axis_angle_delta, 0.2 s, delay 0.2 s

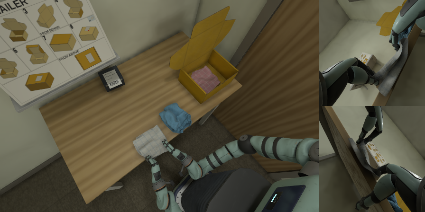R 468 3 -25, 88 -12 -45, 47 25 85, 75, tips 13 -5 105, 18 83 105, 3 83 105. L 483 133 23, 88 -12 -45, -39 37 -85, 0, tips 13 -33 106, 18 -46 106, 5 -43 108. Base. Camera 384 190 897, 28 -31 -91, -70 -72 3

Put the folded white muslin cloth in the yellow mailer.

right position: 0.0 0.0 -0.1; rotation: -0.29 0.95 -0.06 0.2; gripper: 6.0; thumb: 0.0 0.1 0.0; index: 0.0 -0.8 0.1; middle: 0.0 0.0 0.0
left position: -0.6 0.3 -0.2; thumb: 0.1 -2.2 -0.8; index: -0.2 1.3 -0.6; middle: -0.1 1.0 -0.5
base: 0.0 0.0 0.0
